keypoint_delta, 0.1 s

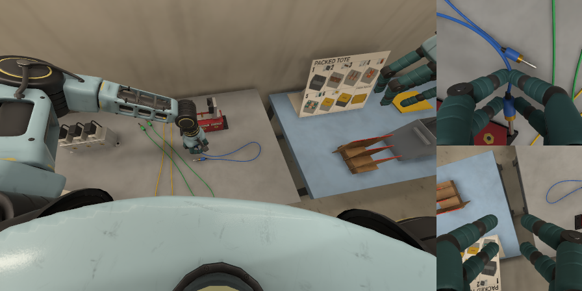R 383 240 238, 0 100 0, -100 0 7, 24, tips 19 -20 131, 19 20 131, -19 20 131, -19 -20 131. L -90 583 267, 4 100 -5, -79 0 -61, 0, tips 18 4 131, 19 -6 131, -19 -13 130, -19 12 130. Base. Camera 1509, 0 90 43, 100 0 0

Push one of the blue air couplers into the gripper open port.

R500500500505501500496501500t500501499i500500500m500500500r500500500 L494499500492501504499501491t500471479i500541465m500540469r500460470 B500500500
